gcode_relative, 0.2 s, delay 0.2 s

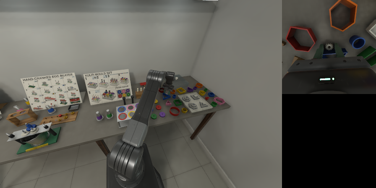R 601 -505 16, 0 0 -100, -80 -60 0, 37. Base. Camera -86 -25 685, 74 -20 -65, -27 -96 0

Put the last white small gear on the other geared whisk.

G91 G1 X0.0 Y-0.3 Z-0.1 A0.0 B0.0 C0.0 S0.3
